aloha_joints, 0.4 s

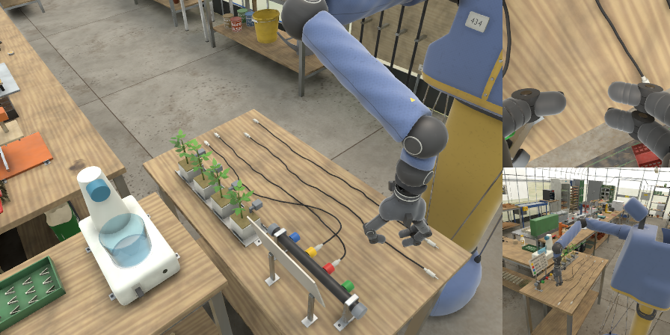R joints 94 5 -110 99 -70 -1 38, 662 147 991, 2 0 -100, -82 58 -1, 40, tips 0 -32 159, 15 31 160, -15 31 160. Torso joints 871. Base. Camera 1276 454 1849, -38 -63 -67, -81 58 -8
[1.636, 0.095, -1.926, 1.728, -1.214, -0.011, 0.669, 0.26, 0.000, -0.032, 0.159, 0.015, 0.031, 0.160, -0.015, 0.031, 0.160, 0.871, 0.000, 0.000, 0.000]

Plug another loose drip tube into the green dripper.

[1.644, 0.024, -1.943, 1.738, -1.191, 0.003, 0.458, 0.27, 0.000, -0.033, 0.159, 0.015, 0.031, 0.160, -0.015, 0.031, 0.160, 0.866, 0.000, 0.000, 0.000]
